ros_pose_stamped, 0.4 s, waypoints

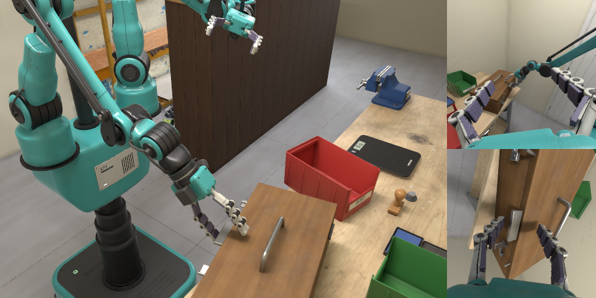R 670 -128 1027, 60 14 -79, 77 18 61, 73. L 433 198 1330, 45 -89 -7, -83 -44 34, 116. Camera 1040 -634 1677, -50 66 -56, 80 61 0
right_pose: {position: {x: 0.6699, y: -0.1282, z: 1.0274}, orientation: {x: 0.588, y: 0.741, z: 0.255, w: 0.201}}
right_gripper: {position: 0.0733}
left_pose: {position: {x: 0.4333, y: 0.1984, z: 1.3296}, orientation: {x: 0.680, y: -0.269, z: 0.508, w: 0.454}}
left_gripper: {position: 0.1160}

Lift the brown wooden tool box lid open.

right_pose: {position: {x: 0.6888, y: -0.1232, z: 1.0529}, orientation: {x: 0.588, y: 0.741, z: 0.255, w: 0.201}}
left_pose: {position: {x: 0.4337, y: 0.1983, z: 1.3295}, orientation: {x: 0.680, y: -0.270, z: 0.509, w: 0.454}}
